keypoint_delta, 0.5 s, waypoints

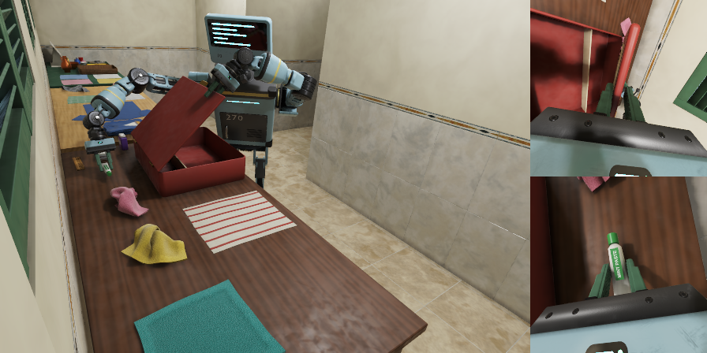R -643 613 1211, 31 85 -43, -81 -1 -59, 29. L -203 293 1261, -60 72 -36, -60 -70 -38, 20. Base. Camera 654, 3 45 89, 100 -6 0

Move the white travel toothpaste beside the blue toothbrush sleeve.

R472431556499500500507500504 L500500500503503502497496499 B500500500
